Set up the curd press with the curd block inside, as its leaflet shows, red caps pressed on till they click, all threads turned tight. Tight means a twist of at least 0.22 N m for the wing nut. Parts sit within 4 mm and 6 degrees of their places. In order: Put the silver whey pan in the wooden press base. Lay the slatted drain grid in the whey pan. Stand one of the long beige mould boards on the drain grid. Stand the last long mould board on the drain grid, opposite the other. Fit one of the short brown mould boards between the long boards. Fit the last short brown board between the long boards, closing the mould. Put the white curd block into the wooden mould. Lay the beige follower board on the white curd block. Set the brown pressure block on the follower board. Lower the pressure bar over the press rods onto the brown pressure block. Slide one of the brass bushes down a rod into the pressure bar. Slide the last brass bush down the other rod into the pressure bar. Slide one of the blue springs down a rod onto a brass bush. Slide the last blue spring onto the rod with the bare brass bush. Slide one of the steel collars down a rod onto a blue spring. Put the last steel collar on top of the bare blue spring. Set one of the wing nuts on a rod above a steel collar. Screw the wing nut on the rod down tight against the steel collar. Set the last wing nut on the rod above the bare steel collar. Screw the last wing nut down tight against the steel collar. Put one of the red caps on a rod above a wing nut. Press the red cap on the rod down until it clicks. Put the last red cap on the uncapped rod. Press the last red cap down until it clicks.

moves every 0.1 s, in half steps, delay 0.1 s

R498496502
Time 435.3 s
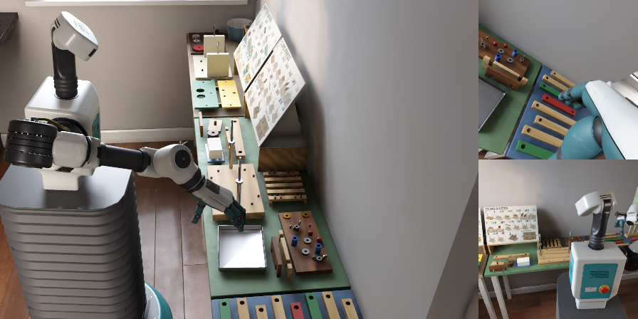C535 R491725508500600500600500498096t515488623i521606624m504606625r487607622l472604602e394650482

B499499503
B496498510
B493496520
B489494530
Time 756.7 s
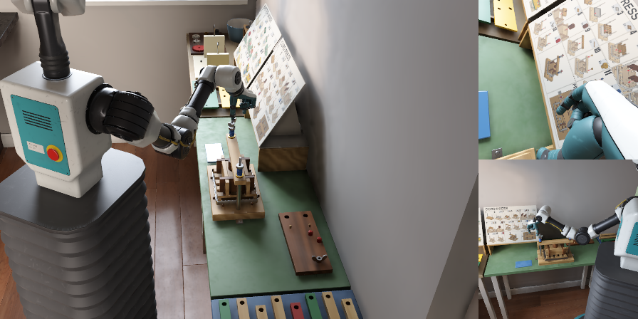C535 R508738668500600500550500586033t519513624i515580625m507543574r490541566l479539559e456715583

R499496454500480500500t496504500
R481498453500480500500t495501500
R461498465500480500500t495498500
R450500479500480500500t496495500
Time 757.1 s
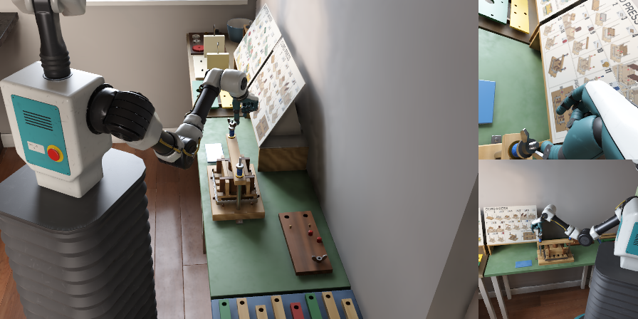C535 R507738661500600500540500592026t516520624i515580625m507543574r490541566l479539559e458719578

R444498502500480500500t498493500
R445498520498480500500t500493500
R458498537498480500500t503494501
R475496546500480500500
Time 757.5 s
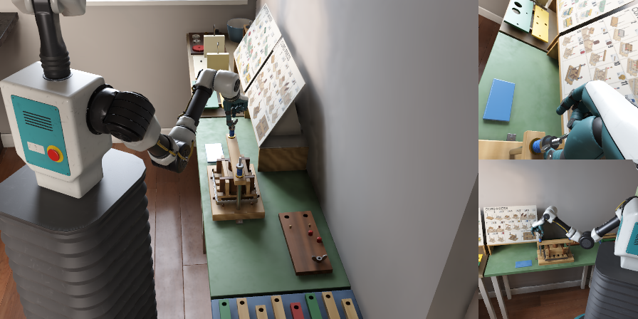C535 R497738663500600499525501597035t510511624i515580625m507543574r490541566l479539559e452720579

R499496546502482500500t506501501
R515496539502482500500
R516496523t503506500
R507496508500496500500t501507500
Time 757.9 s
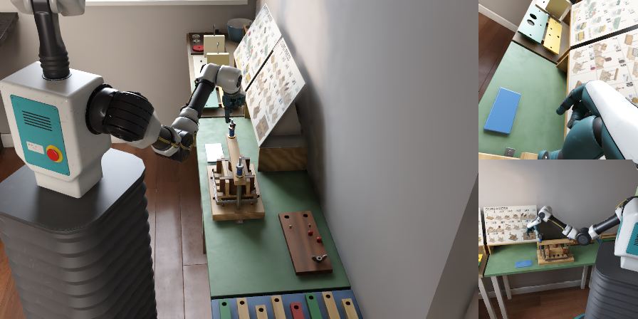C535 R498738670500600500514500599038t517509625i515580625m507543574r490541566l479539559e455716583

Rt500507500
R498494498
Rt498505499
R508496499502496500500t497503499
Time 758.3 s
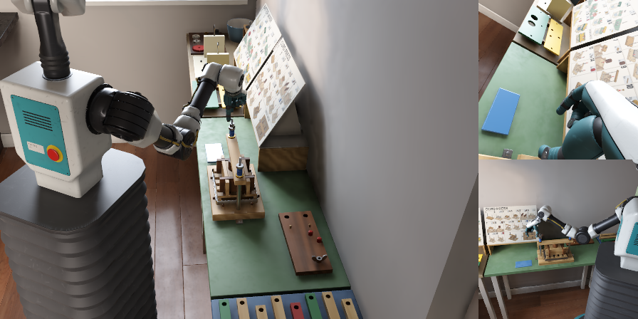C535 R498738671500600500513500599032t518515625i515580625m507543574r490541566l479539559e456714584

R524496500500488500500
R535496491500482500500t497501500
R533496478500480500500t496500500
R519498463500480500500
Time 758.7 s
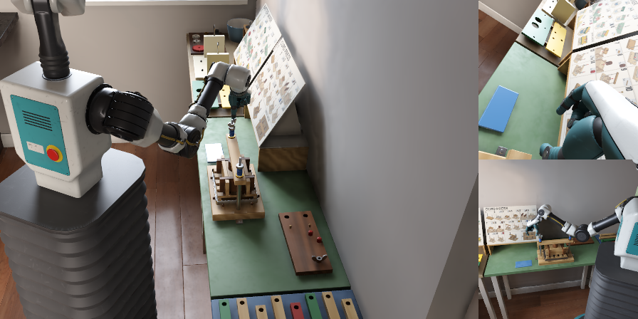C535 R503738670500600500505500600029t517517624i515580625m507543574r490541566l479539559e461713584

R503498452500480500500t496498500
R483498453500480500500t497497500
R465500458500480500500t498495500
R450500473500480500500t499494500
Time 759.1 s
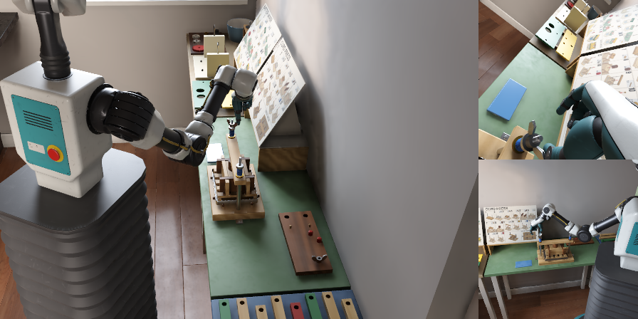C535 R503738662500600500492500600028t513519624i515580625m507543574r490541566l479539559e465716578

R443498492500480500500t501494500
R447496514500480500500t503495500
R456498531498480500500t505497501
R471498542498480500500t506500501
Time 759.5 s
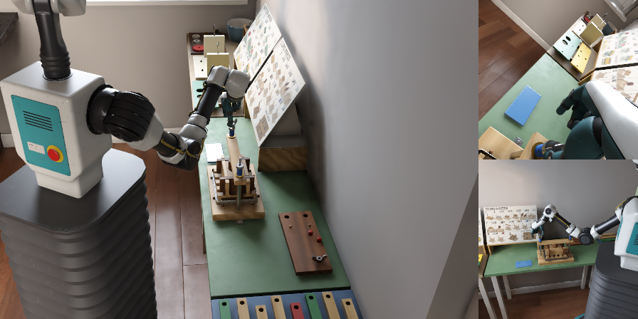C535 R494738662501600500478500598036t510510624i515580625m507543574r490541566l479539559e461719577

R491496545500480500500t506504501
R511496537502482500500t504507500
R524496524502484500500t501508500
R525496512500486500500t499507500
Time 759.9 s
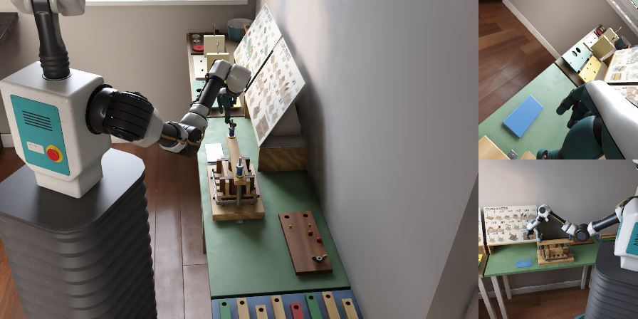C535 R493739670500600500465500594036t519510625i515580625m507543574r490541566l479539559e462712584

R522494502500490500500t497506500
R516496497502494500500t495504500
Rt494502499
R498494498t492500499
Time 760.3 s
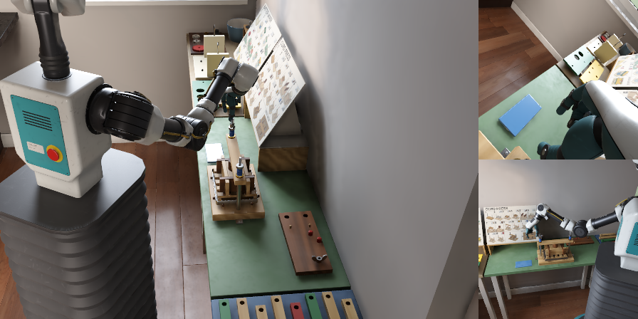C535 R497738671500600500460500591028t520518625i515580625m507543574r490541566l479539559e466707586

R488486497t492498499
R486478495t495504500i500488500
R489472489t499503500
R498472478t501504501
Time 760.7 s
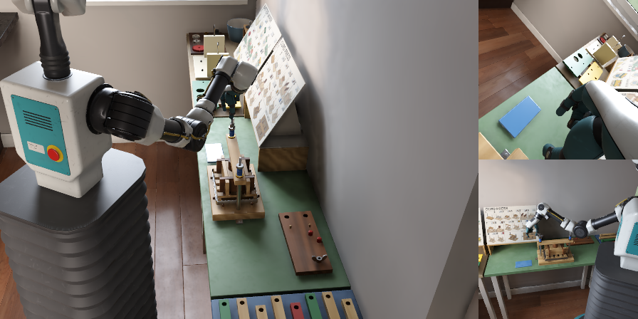C535 R495736670500600501460499591024t514519624i515574625m507543574r490541566l479539559e465708585

R508480465t501503500i500496500
R513490453t501503500
R516494447498498500500t501504500
R515496453t501502500i501497500
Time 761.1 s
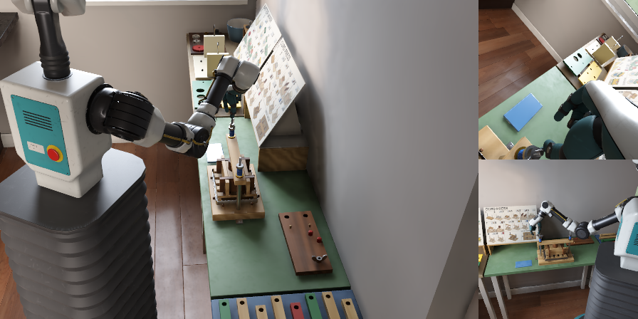C535 R497733663500600501459499591015t515525624i515568625m507543574r490541566l479539559e467711582

R512498465t501508498i502488497m500500498r500500498l500500498
R503498480t502517495i503481494m500500497r500500497
Rt500499501i499503501m500500501r500499501l500500501
Rr500500502l500500501
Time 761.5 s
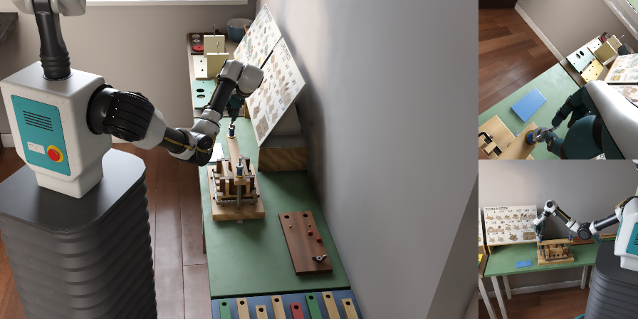C535 R500733657500600500459500591000t516536621i517554622m507543572r490541564l478539558e470715577

Ri498513503
R498496498r500500501l501500501
R498496498500502500500t500496500i500505500
R500496500500506500500t500488500i500513500
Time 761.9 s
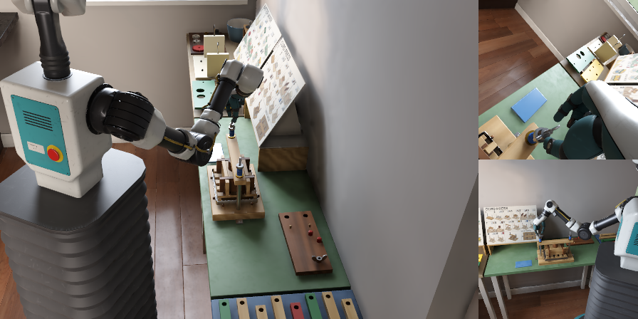C535 R500733657500600500459500591015t515526625i515567625m507543575r490540566l479539560e470715577

R502496502502512500500
R502496502502516500500
R502496502500516500500
R502496502500516500500
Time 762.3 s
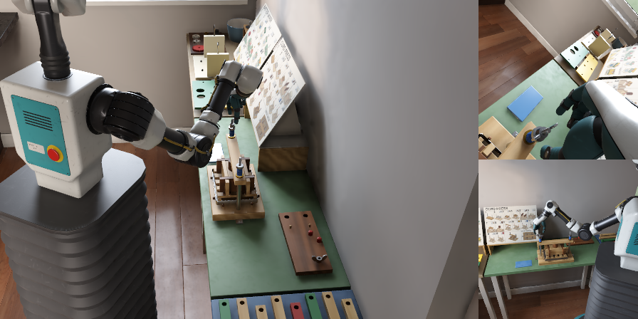C535 R500733657500600500467499594031t515515625i515579625m507543575r490540566l479539560e470715576

R504496502500516500500
R504496502500516498500
R502494502500516498500
R502496504500516500500
